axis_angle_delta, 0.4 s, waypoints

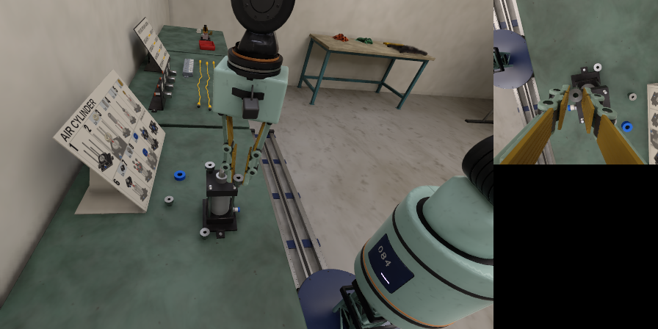R 575 -140 1067, 0 0 -100, 95 -30 0, 24. Camera 660 254 1433, -19 -74 -64, -98 14 12

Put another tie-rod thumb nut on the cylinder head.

position: 0.2 -1.1 0.1; rotation: 0.00 0.00 1.00 35.8; gripper: 1.5
